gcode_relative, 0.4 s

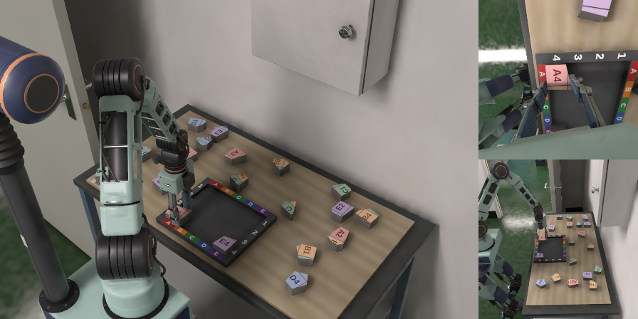R 383 219 879, 0 1 -100, 98 22 0, 54. Base. Camera -397 -698 2094, 57 50 -65, 64 -77 -3

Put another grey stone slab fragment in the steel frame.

G91 G1 X0.6 Y0.2 Z-2.4 A-0.1 B0.0 C0.0 S68.6
